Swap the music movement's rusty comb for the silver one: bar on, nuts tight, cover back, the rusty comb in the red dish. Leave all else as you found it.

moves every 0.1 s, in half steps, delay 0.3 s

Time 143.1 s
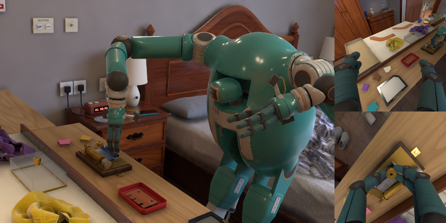C518 R467642574500600500492500400014t500484645i512515646m488516646e462568647 L551584483410542492499517599126t500575645i512426647m488426647e659607501

R503502497
R504502499
R504502501
R503502503
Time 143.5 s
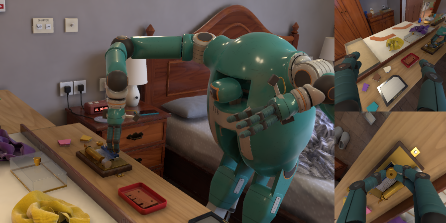C518 R467642573500600500492500400014t500484645i512515646m488516646e462568646 L551584483410542492499517599126t500575645i512426647m488426647e659607501

R503502503
R502502506
R500502506
R497502505
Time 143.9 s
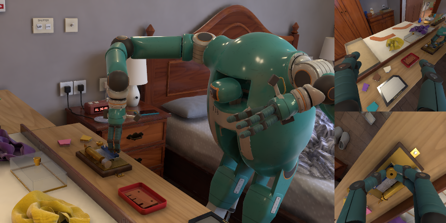C518 R467642574500600500492500400014t500484645i512515646m488516646e462568647 L551584483410542492499517599126t500575645i512426647m488426647e659607501

R494502502
R494502502
R494502500
R495502497
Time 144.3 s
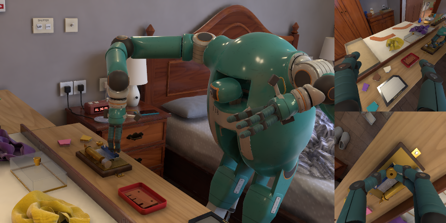C518 R467642574500600500492500400014t500484645i512515646m488516646e462568647 L551584483410542492499517599126t500575645i512426647m488426647e659607501

R497502497
R499500496t500516493i500486495m500485494
R501498498i500487495m500486494
R504498501
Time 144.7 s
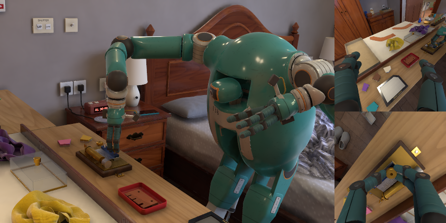C518 R467642574500600500492500400014t500484645i512515646m488516646e462568647 L551584483410542492499517599126t500575645i512426647m488426647e659607501

hold
hold
hold
hold
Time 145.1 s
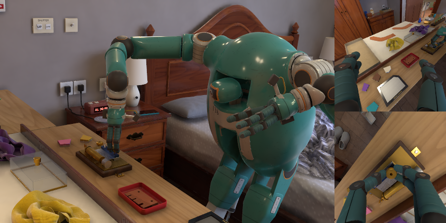C518 R467642574500600500491500400015t500484645i512515646m488516646e462568647 L551583483410542492499517599126t500575645i512426647m488426647e659607501

R501504498499550498500
R503506497499600498500
R503506497499616498500t500518492i500485494m500484494
R504506499499618498500t500519492i500484494
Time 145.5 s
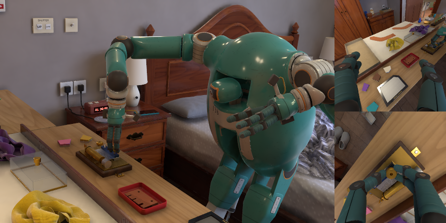C518 R467642574500600500491500400015t500484645i512515646m488516646e462568647 L551584483410542492499517599126t500575645i512426647m488426647e659607501

R501506498499618498500e499504496
R501502498501616498500
R501500498501618498500
R501498496499618498500
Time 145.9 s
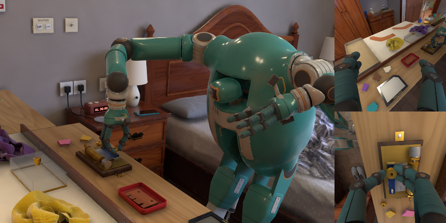C518 R467643573500600500415500447014t500484645i512515646m488517646e462570647 L551584483410542492499517599126t500575645i512426647m488426647e659607501

R499498498500618500500
R499498498500618500500
R499498498499618498500
R498498499499618498500e500500500
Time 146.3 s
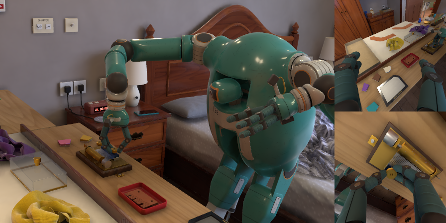C518 R467644573500600500406500533014t500484645i512515646m488517646e462571646 L551583483410542492499517599126t500575645i512426647m488426647e659607500

R498498501499618498500
R498498501499618498500
R499498502499620498500
R499498502499618498500
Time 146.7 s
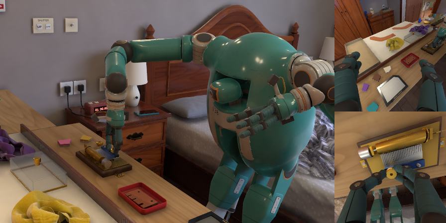C518 R466644573500600500466500594014t500484645i512515646m488517646e462572646 L551584483410542492499517599126t500575645i512426647m488426647e659607500

R501498502501618498500
R501498502501618498500
R501498504500618500500
R501498504500618500500e501500504
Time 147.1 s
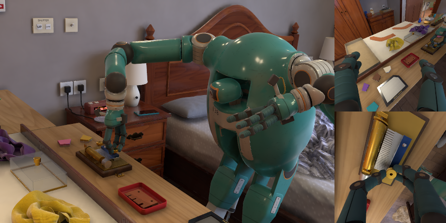C518 R466644573500600500552500585014t500484645i512514646m488517646e463574647 L551584483410542492499517599126t500575645i512426647m488426647e659607500

R503498503499618498500
R503498503499618498500
R503498503501618498500
R505498503501618498500t500515493i500489496m500487495
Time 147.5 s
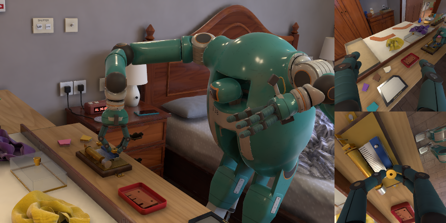C518 R466644574500600500599500512014t500484645i512514646m488516646e463575648 L551583483410542492499517599126t500575645i512426647m488426647e659607500

R504498501499618498500t500505498i500496499m500496499
R504498501500610500500t500499500i500501500m500501500
R502498501500568500500t500498500i500502500m500502500
R502500501500524500500t500497500i500503500m500503500
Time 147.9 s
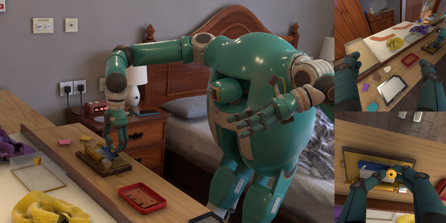C518 R466644574500600500572500430015t500484645i512514646m488517646e463577649 L551584483410542492499517599126t500575645i512426647m488426647e659607500

Rt500496500i500505500m500503500
Rt500494500i500507500m500505500
Rt500496500
Rm500502500
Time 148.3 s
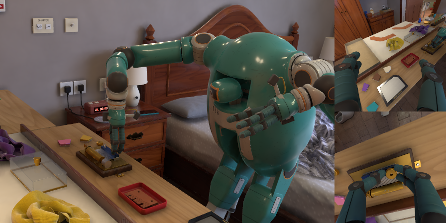C518 R467643574500600500537500407020t500481646i512517647m488520647e463578649 L551584483410542492499517599126t500575645i512426647m488426647e659607500

R500500500500494500500
R498498499500456500500
R497496497500410500500e497484497
R497494497500388500500
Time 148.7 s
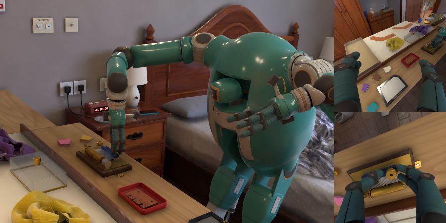C518 R467644574500600500538500407030t500476646i512523647m488524647e463578649 L551584483410542492499517599126t500575645i512426647m488426647e659607500

R499494496501382502500
R499496498501382502500
R499496498498382501500
R499498498498382501500
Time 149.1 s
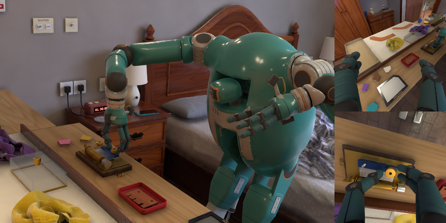C518 R466643574500600500587500451030t500476646i512523647m488524647e463576648 L551584483410542492499517599126t500575645i512426647m488426647e659607500

R501500498501382502500
R501500498501382502500
R499500498499382502500e499488498
R500500500499382502500
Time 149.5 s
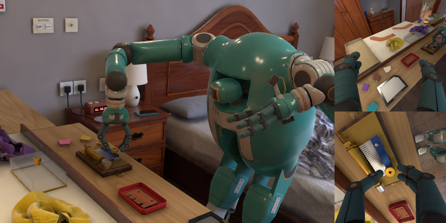C518 R466642573500600500593500537030t500476646i512523647m488524647e463575648 L551584483410542492499517599126t500575645i512426647m488426647e659607500

R502498499501382502500
R502502499500382500500
R502500499500382500500
R501500502501382502500
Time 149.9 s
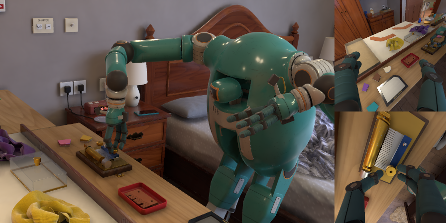C518 R466642573500600500529500596030t500476646i512523647m488524647e463572647 L551583483410542492499517599126t500575645i512426647m488426647e659607501

R500500500499382502500
R500500500498382501500
R501498502501384502500e498488499
R501498502501382502500
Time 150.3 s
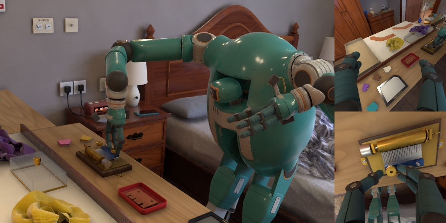C518 R467642573500600500443500582030t500476646i512523647m488524647e463572647 L551584483410542492499517599126t500575645i512426647m488426647e659607501

R501500502501382502500
R500500500500382500500
R500502500500382500500
R500502500498382501500
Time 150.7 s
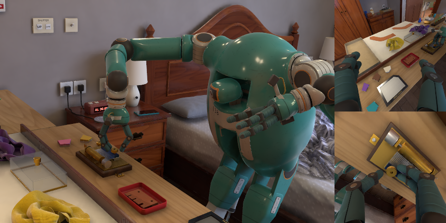C518 R467642573500600500400500507030t500476646i512523647m488524647e462570647 L551584483410542492499517599126t500575645i512426647m488426647e659608500

R499504502499384502500t500504500i500497500m500496500
R499504502501382502500t500505500i500495500m500494500e499492498
R500504500501388502500t500505500i500495500
R499502498500428500500t500505500i500495500m500494500
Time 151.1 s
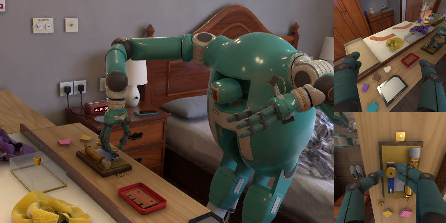C518 R467642573500600499432500427030t500476646i512523647m488524647e462570647 L551584483410542492499517599126t500575645i512426647m488426647e659607500

R500502500500472500500t500503500i500495500m500494500
R500500500t500500499i500495500m500497500
Rt500500499i500495500m500500499
R500500500500506500500i500495500m500500499
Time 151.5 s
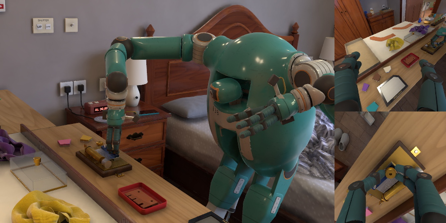C518 R467643574500600500491500400020t500481646i512518647m488518647e462569647 L551584483410542492499517599126t500575645i512426647m488426647e659607500

R500500500500546500500t500504499i500498499m500496498
R500500500499592498500t500510497i500495497m500490497
R500500500501612498500t500513495i500492496m500487496
R500500500501618498500
